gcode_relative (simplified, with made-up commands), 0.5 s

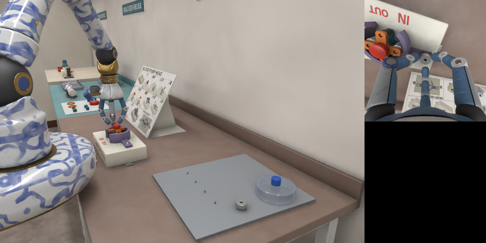R 353 324 88, 0 0 -100, 26 97 0, 31, tips 0 -23 147, 21 11 146, -20 12 147. Base. Camera 135 -679 411, 43 85 -31, 89 -46 -2

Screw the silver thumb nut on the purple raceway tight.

G91 G1 X0.1 Y-0.5 Z-2.2 A0.1 B0.4 C56.1 S31.5
